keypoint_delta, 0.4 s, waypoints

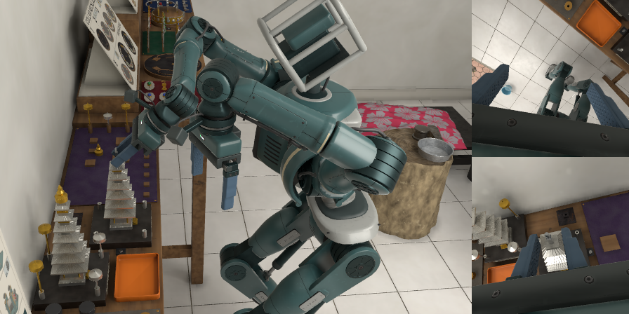R -238 704 1050, -71 70 -10, -14 0 99, 31. L -11 586 796, -2 100 -3, -50 2 87, 110. Base. Camera 923, 3 55 84, 100 -6 0

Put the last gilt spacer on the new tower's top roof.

R529489519501502506503502498 L500500500 B500500500
